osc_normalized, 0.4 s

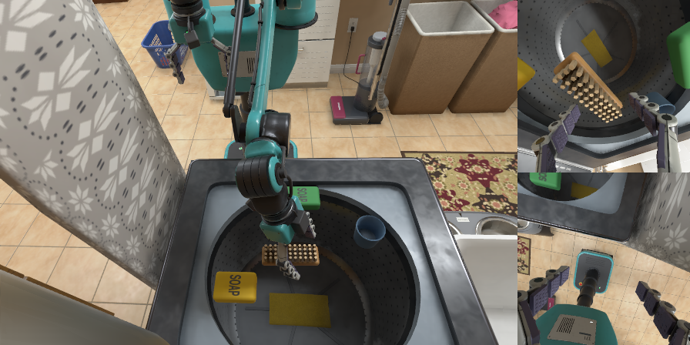R 431 -52 230, 0 0 -100, 0 -100 0, 116. L 801 185 27, 14 32 -94, -92 39 0, 92. Camera 1040 142 629, -61 -9 -79, -5 100 -7

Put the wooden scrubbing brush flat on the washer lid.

[0.000, 0.000, 0.000, 0.000, 0.000, 0.000, -1.00, -0.002, -0.002, -0.001, 0.000, 0.000, 0.000, 0.09]
